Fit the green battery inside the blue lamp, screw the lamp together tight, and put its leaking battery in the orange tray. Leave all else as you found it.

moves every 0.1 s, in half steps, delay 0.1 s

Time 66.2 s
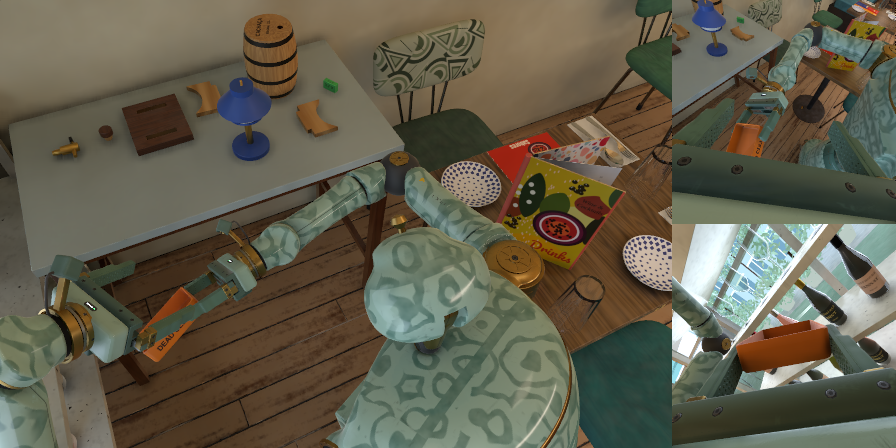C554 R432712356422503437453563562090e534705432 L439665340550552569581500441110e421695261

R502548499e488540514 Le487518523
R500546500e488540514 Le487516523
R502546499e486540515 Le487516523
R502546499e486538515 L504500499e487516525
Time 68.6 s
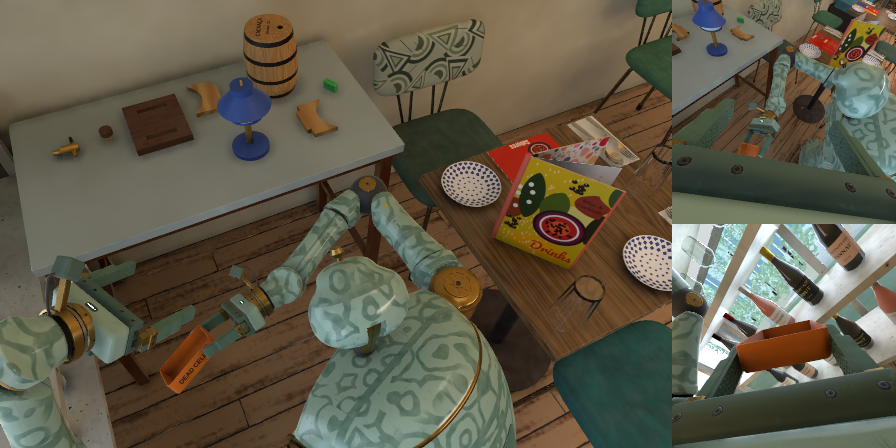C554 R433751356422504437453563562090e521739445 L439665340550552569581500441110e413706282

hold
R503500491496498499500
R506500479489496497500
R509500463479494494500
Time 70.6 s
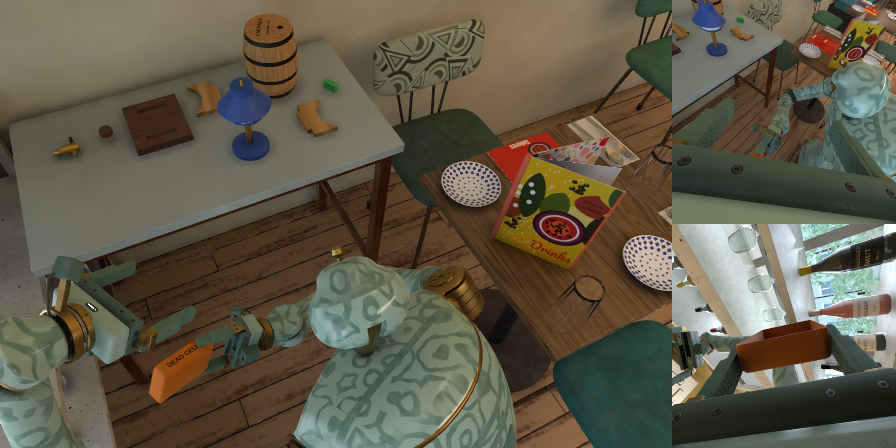C554 R433745348421461452471592473090e524795419 L439665340550552569581500441110e413706282

R485526551464510487500
R485534556466512486500
R487540557468514485500
R490548560467514483500
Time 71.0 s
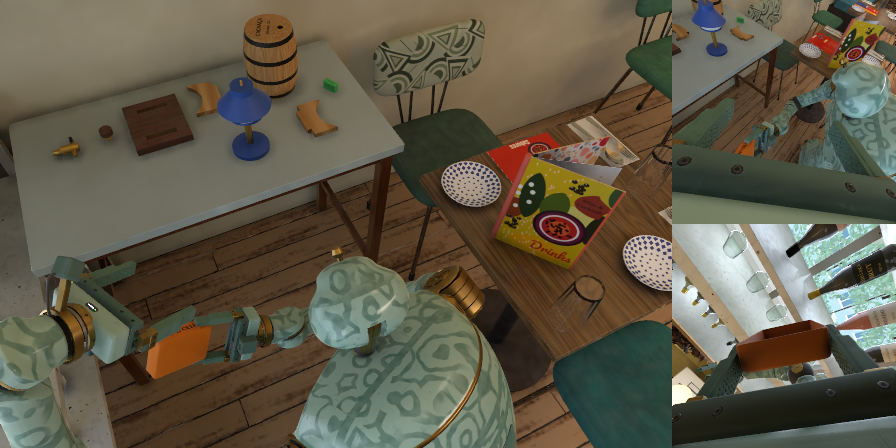C554 R429750359414459469477585452090e532805409 L439665340550552569581500441110e413706282

R493556561467514483500
R495564561469514483500
R497570560471514482500
R500576559470514480500
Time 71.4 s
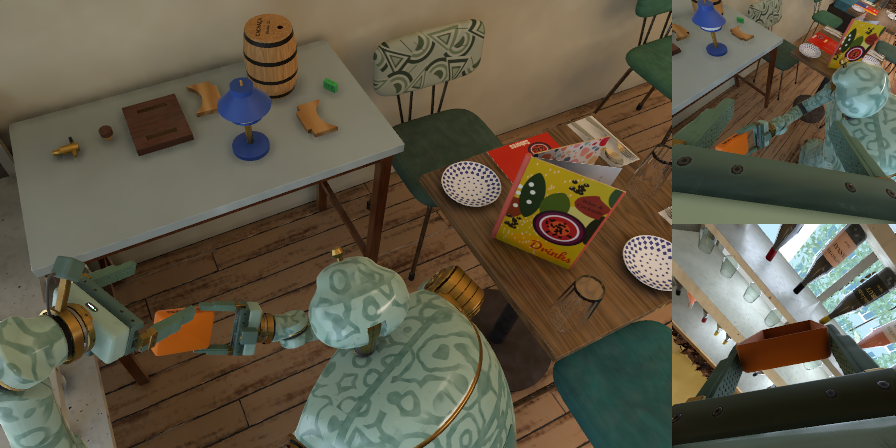C554 R428762372407465486481574436090e541812399 L439665340550552569581500441110e413706282

R505582559470516480500
R511588558470516480500
R514594556470516480500
R520596554472516480500
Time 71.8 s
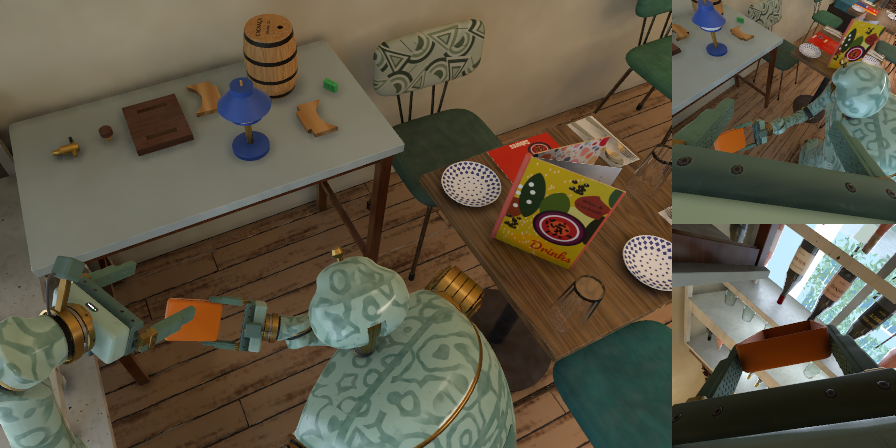C554 R429780385403477503483562423090e550816391 L439665340550552569581500441110e413706282

R524598549475516481500
R530600547475516481500
R534602546475516481500
R538602544476516478500
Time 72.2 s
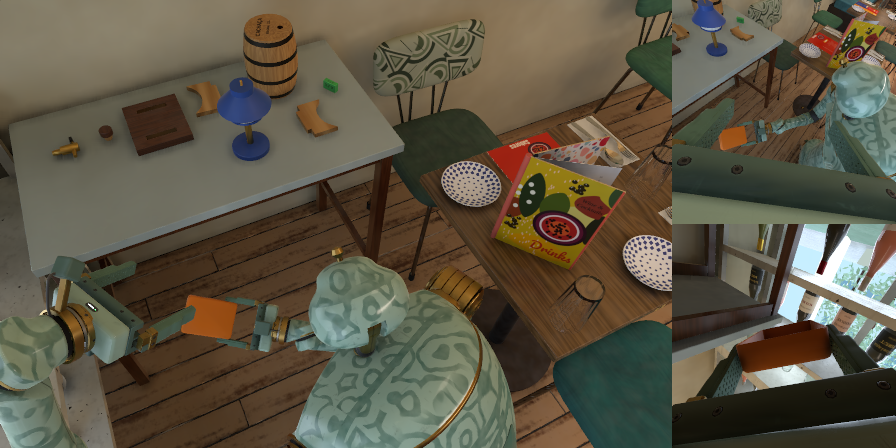C554 R433798394402491515482550415090e558818382 L439665340550552569581500441110e413706282

R543602541477516480500
R549602541477516480500
R552600538477518480500
R556598536479518482500
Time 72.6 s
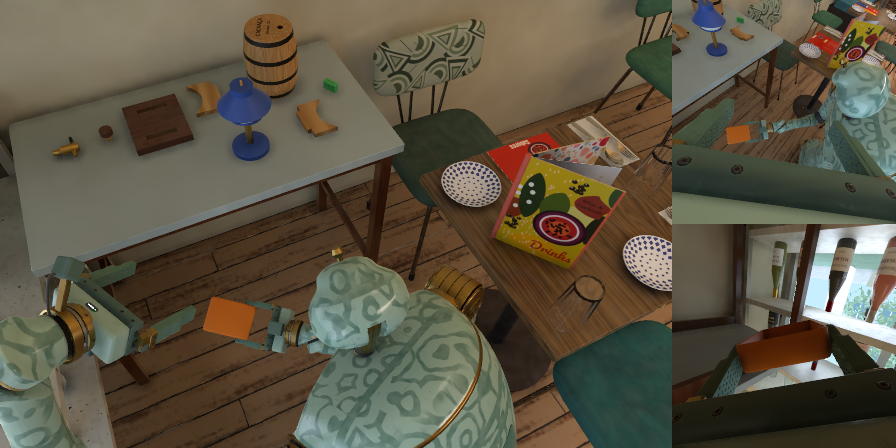C554 R443822405404510527478535409090e566818376 L439665340550552569581500441110e413706282

R560596535481518481500
R564592536482518483500
R563584532482518485500
R540552520488512489500
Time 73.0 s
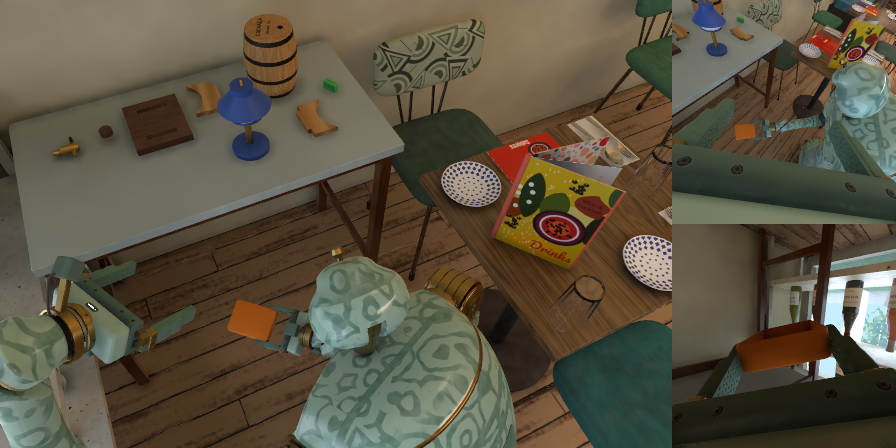C554 R455843412411527537470525408090e572817370 L439665340550552569581500441110e413706282

R515518508496504495500
hold
R499498498
R504504501500502500500
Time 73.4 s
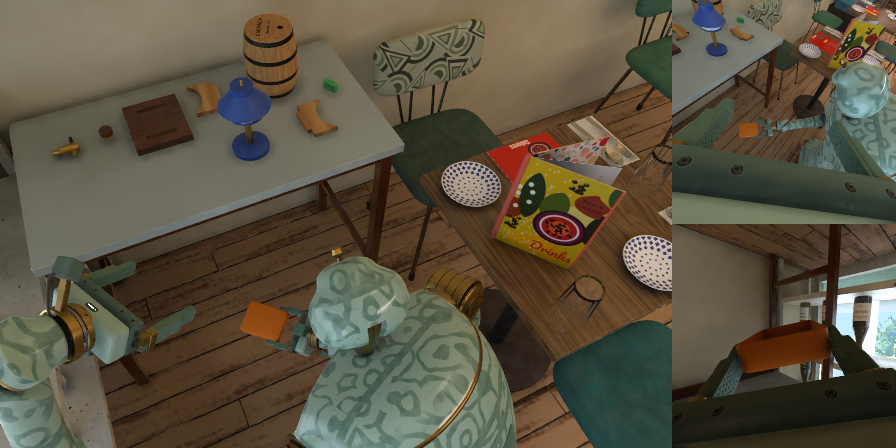C554 R460850415414534539467522408090e574817369 L439665340550552569581500441110e413706282

R530532513494508494500e513498500
R559564527487514487500e522496497
R576580534485518486500e524494490
R581580536484522484500
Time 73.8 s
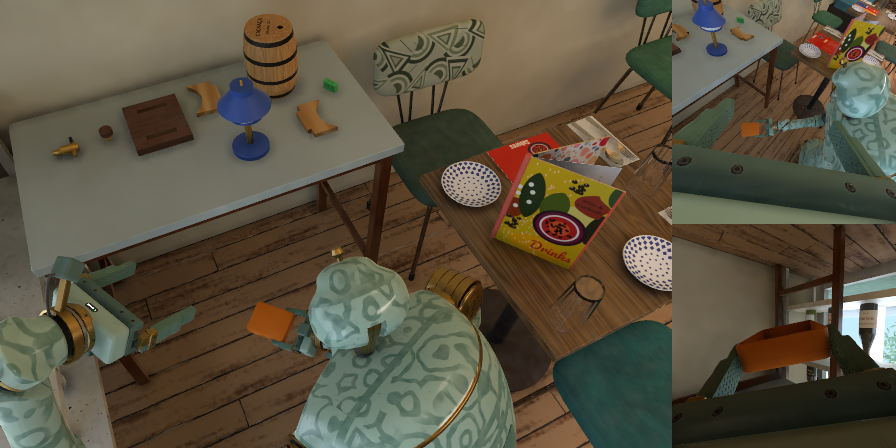C554 R466856418418539542463519409090e576816369 L439665340550552569581500441110e413706282

R586574537484522484500
R586570537487522485500
R591568540489524487500
R591562540489524487500
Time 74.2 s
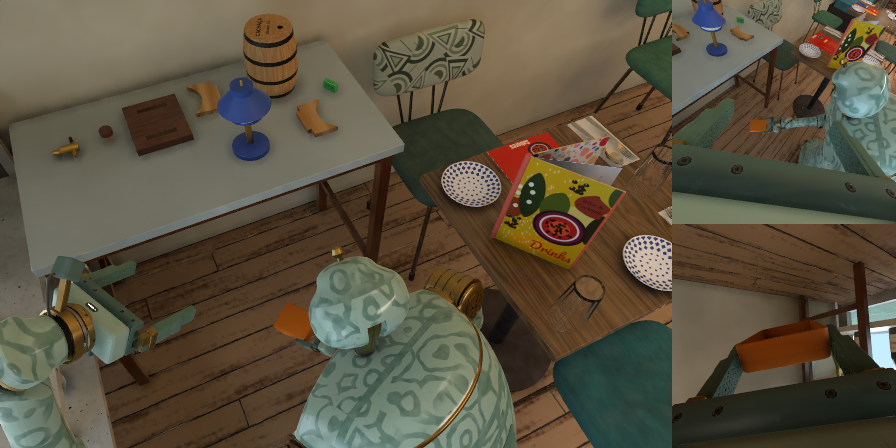C554 R484872425430552549451514414090e580815366 L439665340550552569581500441110e413706282

R593558539491524486500
R594552543492524488500
R596548542492526488500
R599544545494526487500
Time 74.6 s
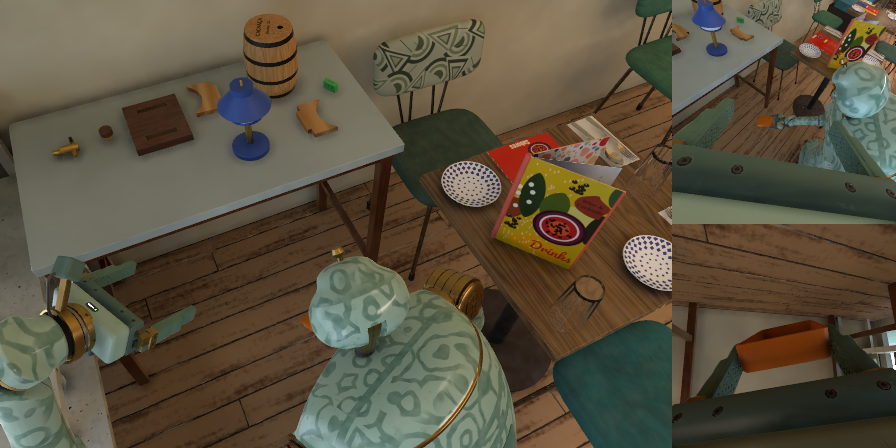C554 R503885434444561556438514423090e582814364 L439665340550552569581500441110e413706282

R600538547494528489500
R603534550497528491500
R603530550499528490500
R604524552499530492500
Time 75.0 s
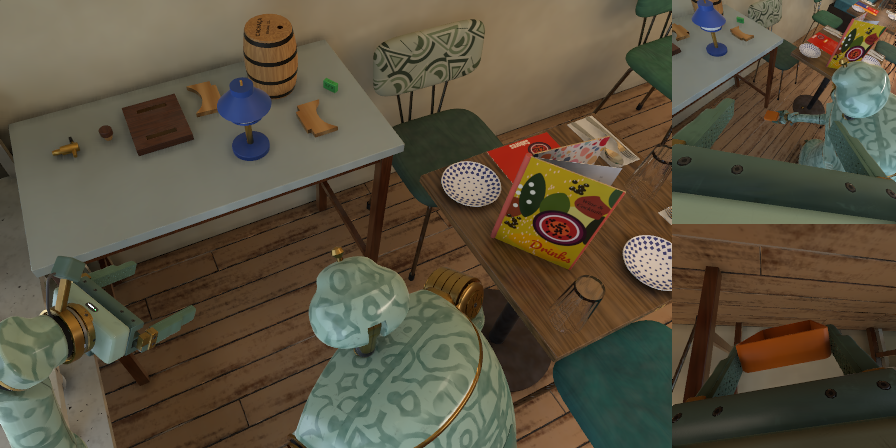C554 R524894443460568562425516435090e583814364 L439665340550552569581500441110e413706282

R604518554499530492500
R604514554500530494500
R605510556502532493500
R607504555503534495500
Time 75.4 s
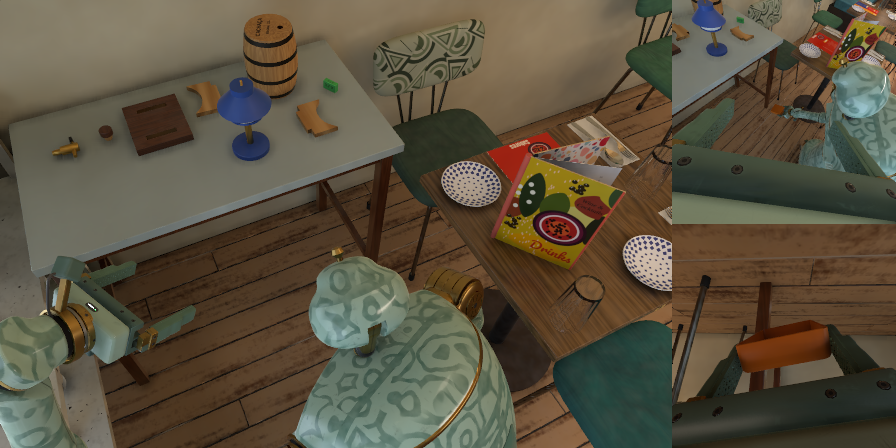C554 R546898454478570568414520452090e583814366 L439665340550552569581500441110e413706282

R606500554505534496500
R606496554505534496500
R603494550506536498500
R602490548504538499500
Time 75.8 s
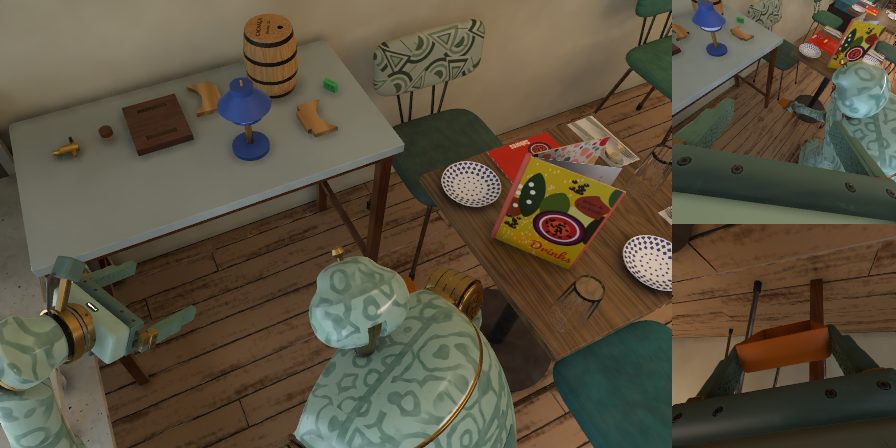C554 R569899465497568573406523475090e580816370 L439665340550552569581500441110e413706282

R600490541504538501500
R596490536505538503500
R590492529505540503500
R584492525504540505500
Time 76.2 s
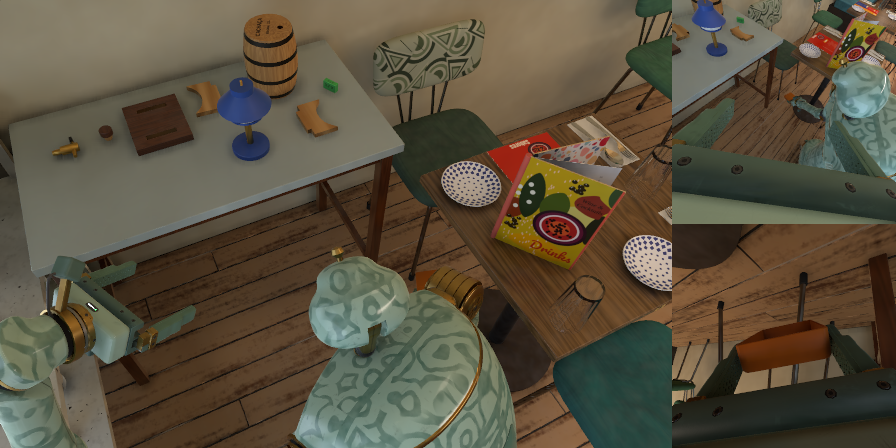C554 R590897474516566573403522501090e576817376 L439665340550552569581500441110e413706282

R576496513502538508500
R570500507502538508500e486500534
R558506496501536510500e483500533
R549510490500536513500e481498532
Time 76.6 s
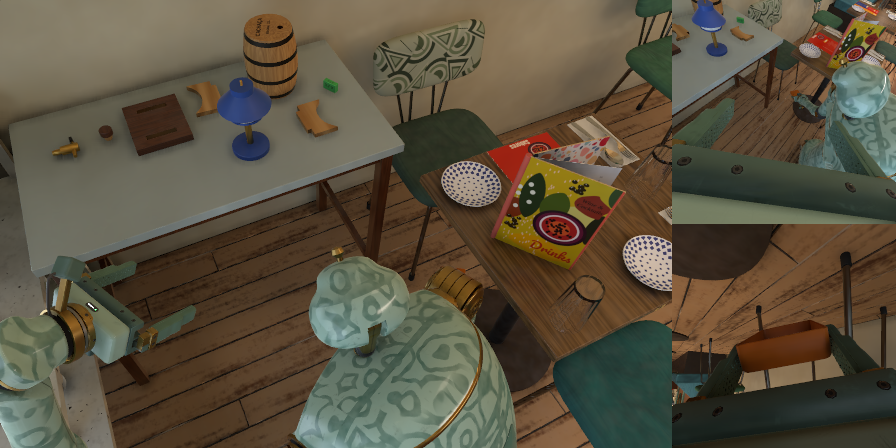C554 R606897477533566567406517529090e572817383 L439665340550552569581500441110e413706282

R541516482499536515500e482498529
R530522477497536516500e483500526
R520528470495534516500
R508532466495532518500
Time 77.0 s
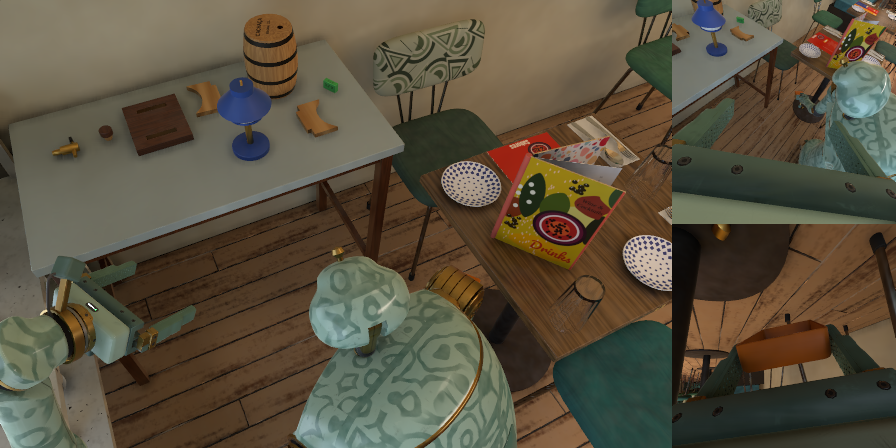C554 R615901473542571557415508552090e569817389 L439665340550552569581500441110e413706282

R494536462496530520500
R484540457495530523500
R471544457494530525500
R460546454494528525500
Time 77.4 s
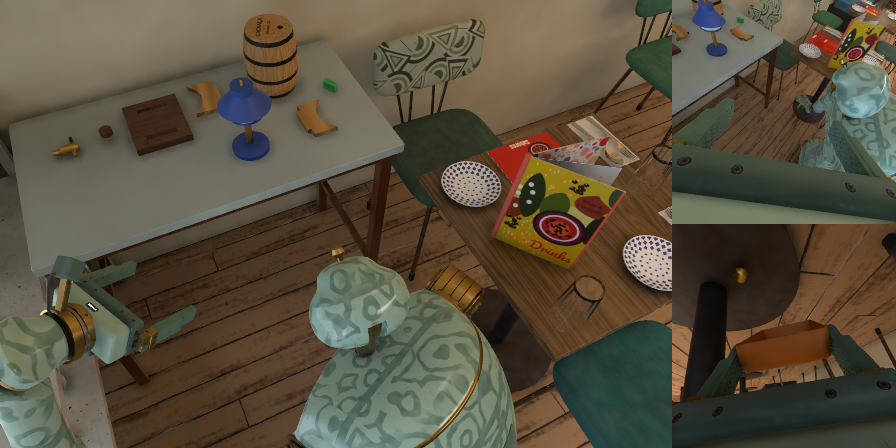C554 R614909465542579545429498570090e566817393 L439665340550552569581500441110e413706282

R450544456494528525500
R446542457494524525500
R454532469496518520500
R470520478497512511500
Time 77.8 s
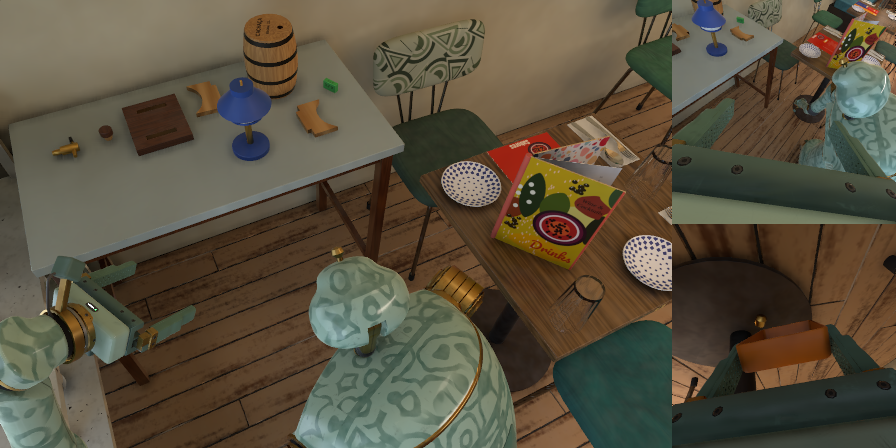C554 R604918456535588534445490583090e562817394 L439665340550552569581500441110e413706282

R487508492497506505500
hold
hold
hold
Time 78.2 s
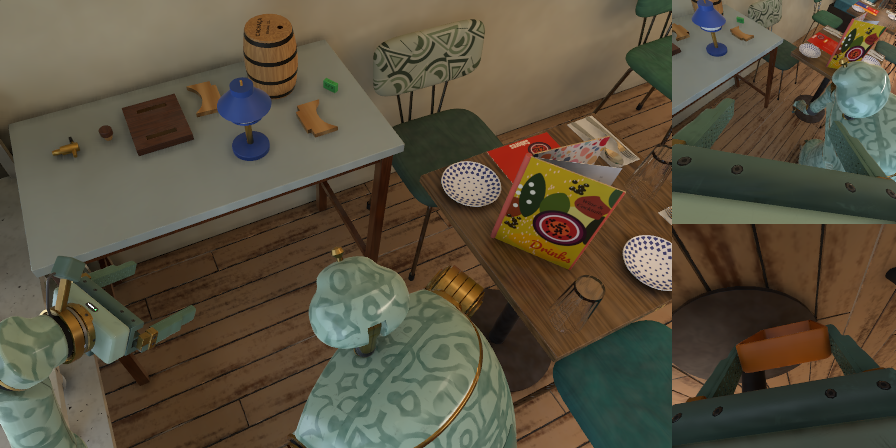C554 R600921453531590530450488586090e561816395 L439665340550552569581500441110e413706282

hold
B501500499
B503499497
B505499496
B506499495
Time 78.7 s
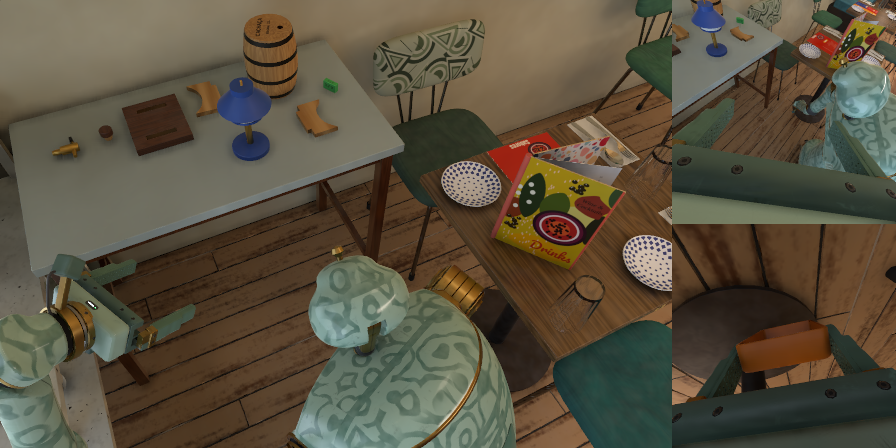C554 R601921454532590530451488586090e561816396 L439665341550552569581500441110e413706283

B507499494
B509498492
B511497491
B512497489
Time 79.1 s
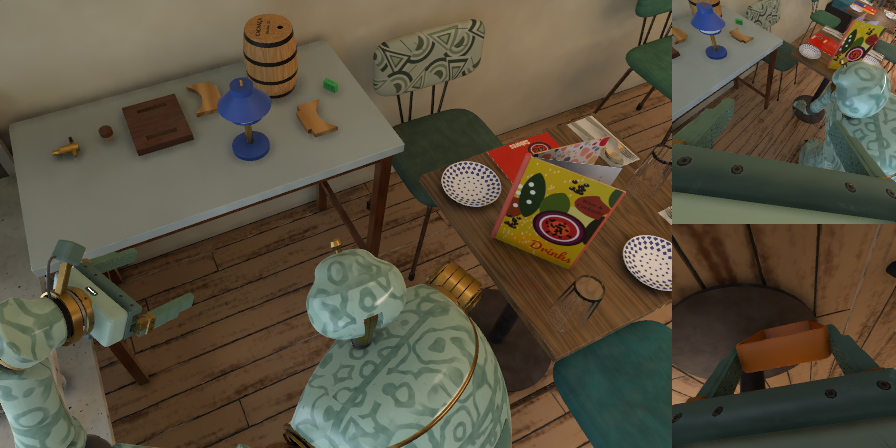C554 R602921456532590530452488587090e561816398 L437665346551552568580500439110e411706288

B513497488
B514497487
B515497487
B517497486
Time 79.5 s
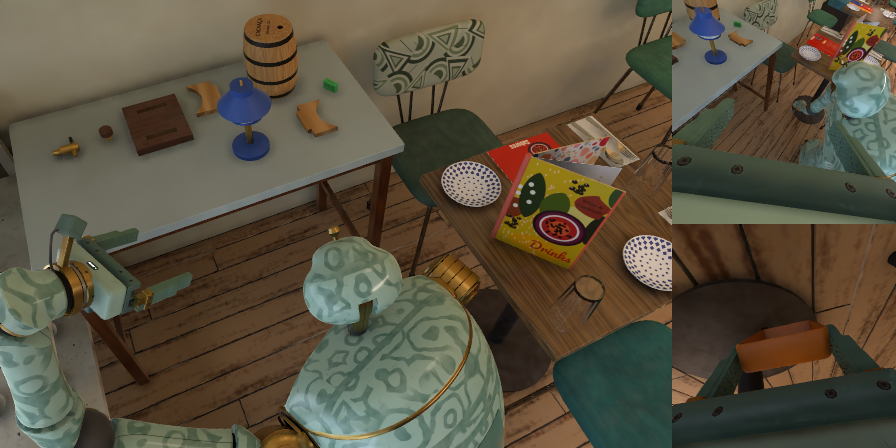C554 R604921459533590529455488589090e561816402 L436665354553552566578500437110e407706298

B518496485
B519496483
B519496483
B520496482
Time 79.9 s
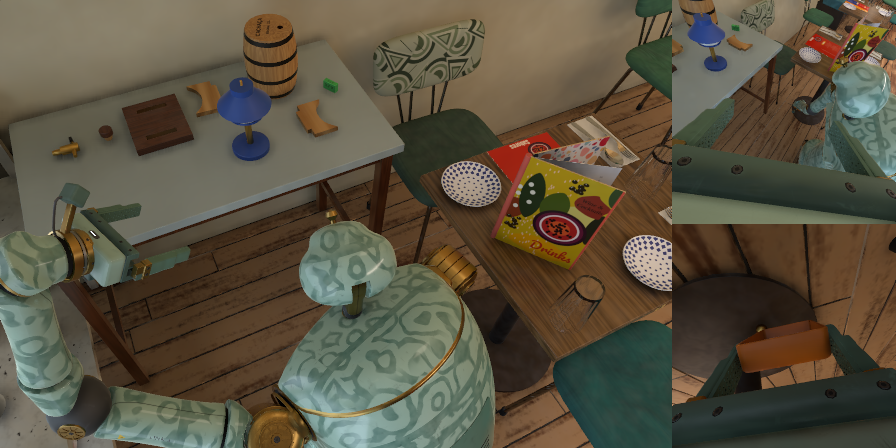C554 R606921463534590527459488591090e561816408 L434665367557552563574500433110e403706310

B521495482
B521495481
B522495481
B522495480
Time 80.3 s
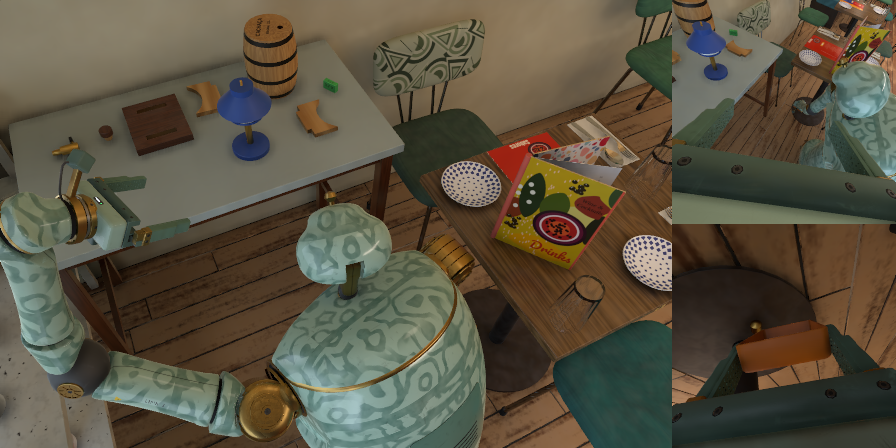C554 R610921468536590525464488593090e562816415 L432665381560552560571500429110e398706326

B523495480
B523495480
B523495480
B523495480
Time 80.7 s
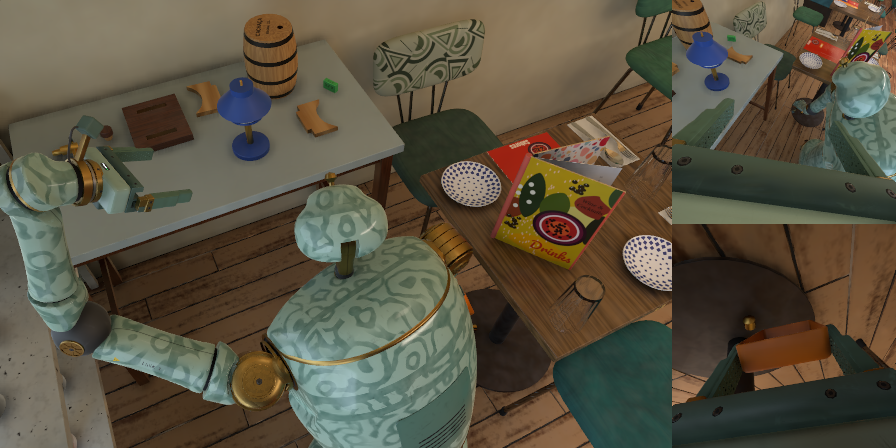C554 R614921472537590523470488595090e562816423 L431665397564552557567500425110e394706343

B522495480
B522495481
B522495481
B522496481
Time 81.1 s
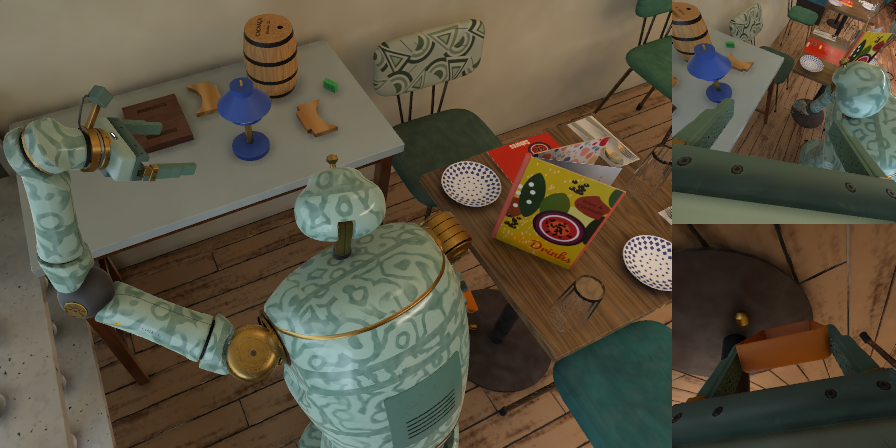C554 R618921477538590521475488596090e564816430 L432665412567552553562500422110e392706360

B521496481
B520496482
B519495483
B519496484
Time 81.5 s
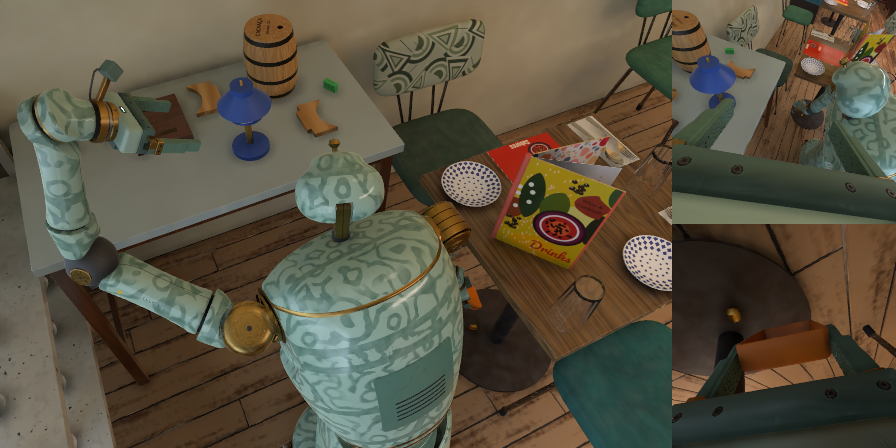C554 R622921481540590519481488597090e566816437 L432665425569552549558500418110e390706377

B518496485
B517496485
B515497487
B514497488
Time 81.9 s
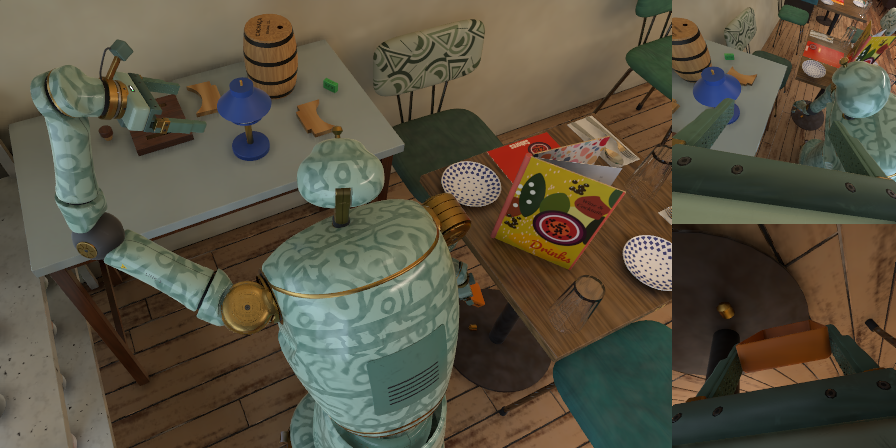C554 R625921484540590517484489598090e567816443 L433665436571552547555500416110e389706391

B513497489
B512497489
B510498490
B508499492
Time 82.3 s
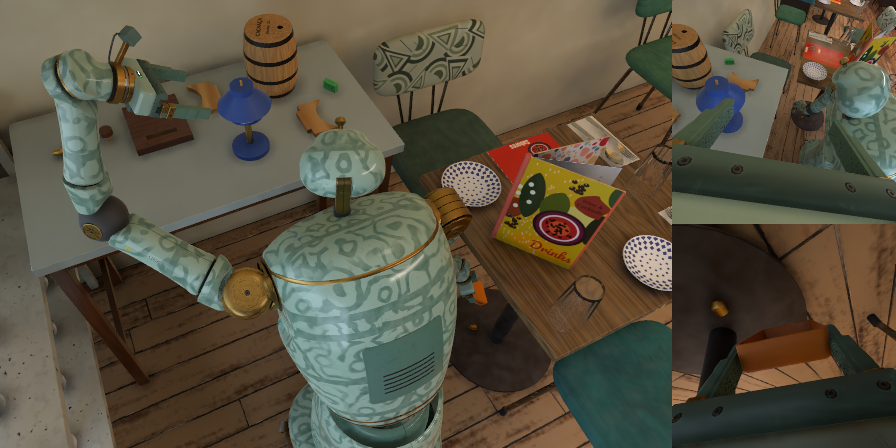C554 R628921486541590515488488599090e569816448 L435665446573552544551500414110e389706401

B507499494
B506499495
B505499496
hold
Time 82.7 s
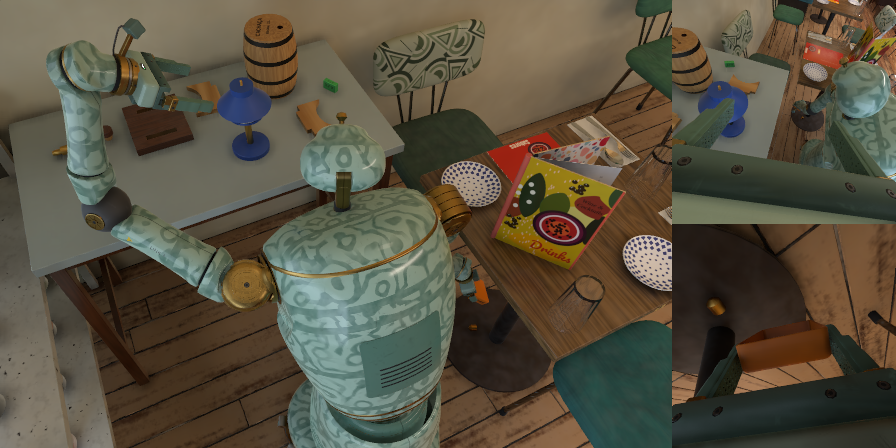C554 R630921487541590515490489599090e570816450 L436665450574552543550500413110e389706407

hold
hold
hold
hold
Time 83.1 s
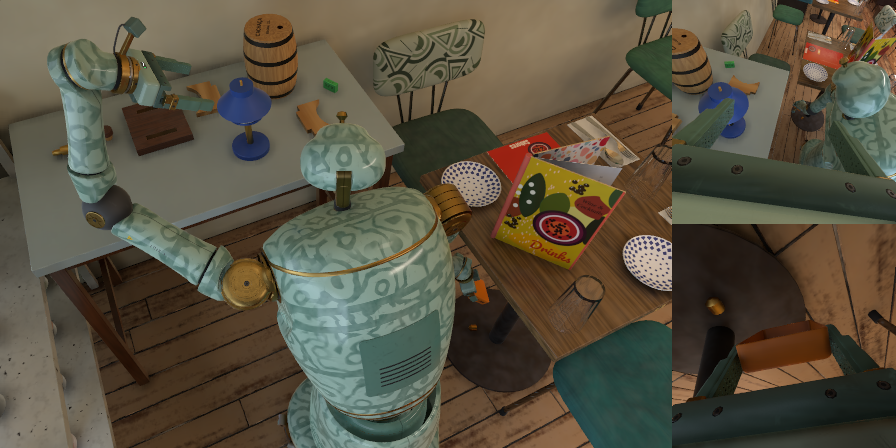C554 R630921487541590515490488599090e570816450 L436665450574552542550500413110e389706408

R499500492
R497502484498500501500
R494506470496500499500
R491510459494500500500
R490512451492498501500
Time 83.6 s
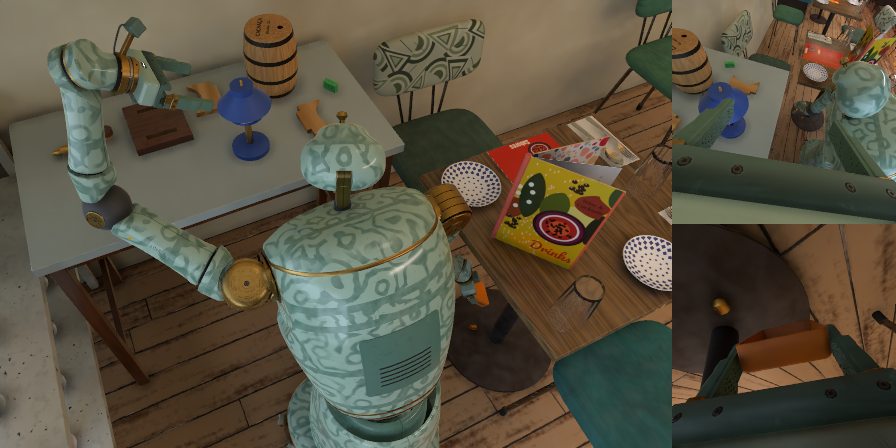C554 R629922484541590513490490599090e569817449 L436665450574552542550500413110e389706408

R491512448492498501500
R490512451492498501500
R490512451491500499500
R492512456494500500500
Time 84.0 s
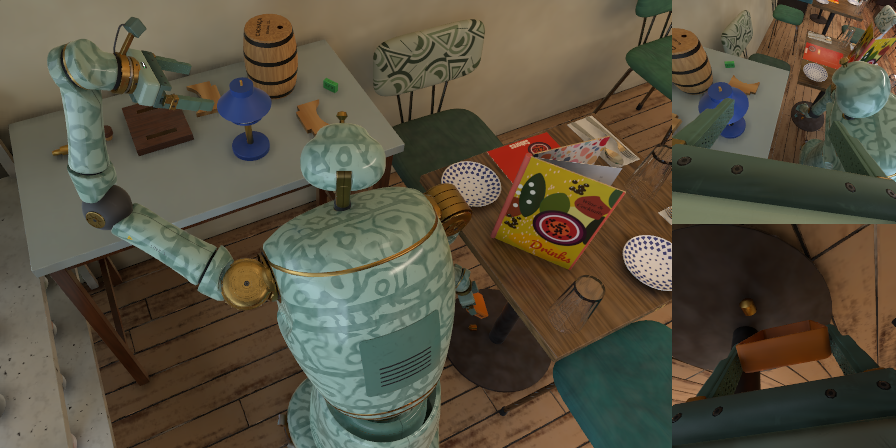C554 R627925474541591509489496599090e567818444 L436665450574552542550500413110e389706408

R493512465496500501500
R494514477
R497516484498500501500
R501516489
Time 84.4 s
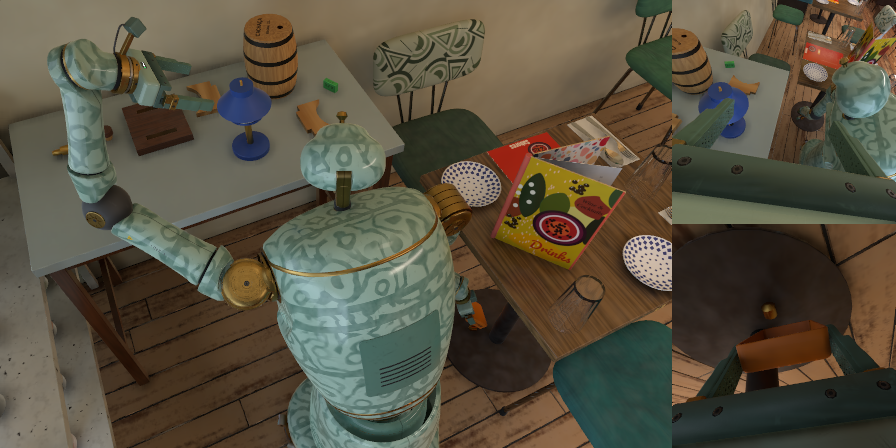C554 R625927466540591505489499599090e568818441 L436665450574552542550500413110e389706408

R499514492499500503500
R498510494
R501506496
hold
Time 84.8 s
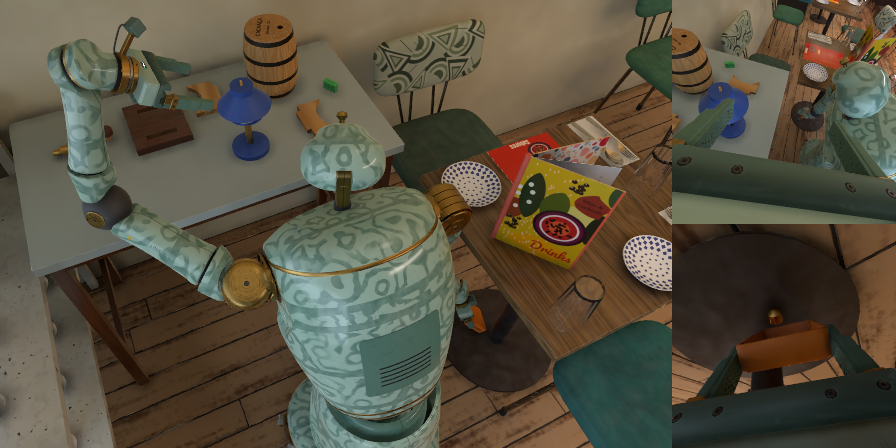C554 R625931465539592505489500599090e572817443 L436665450574552542550500413110e389706408

hold
hold
R498500501
R498502501
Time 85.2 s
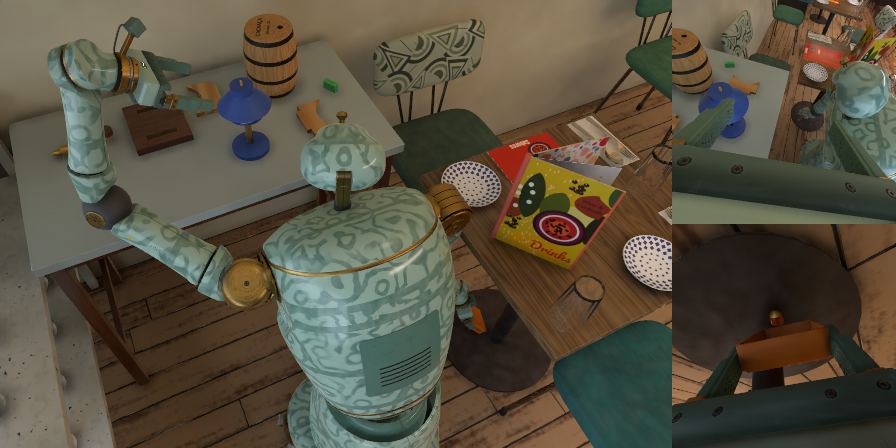C554 R625931464539592505489500599090e573817444 L436665450574552542550500413110e389706408

R497504499
R497506499501502502500
R494506500
R492504501
